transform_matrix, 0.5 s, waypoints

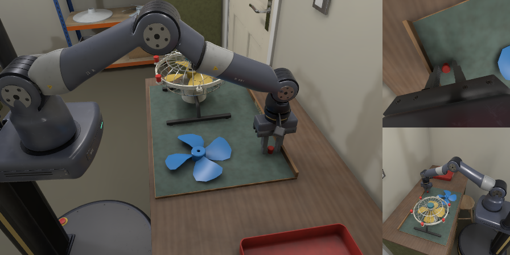R 701 -2 846, 0 0 -100, -99 -12 0, 31. Base. Camera 474 -633 1465, -1 77 -64, 100 -2 -4
matrix: 0.116 -0.993 0.003 0.701 -0.993 -0.116 -0.001 -0.002 0.001 -0.003 -1.000 0.846; gripper: 0.031
base: 0.000 0.000 0.000

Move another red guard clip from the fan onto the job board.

matrix: 0.110 -0.994 0.002 0.698 -0.994 -0.110 0.007 0.003 -0.007 -0.003 -1.000 0.878
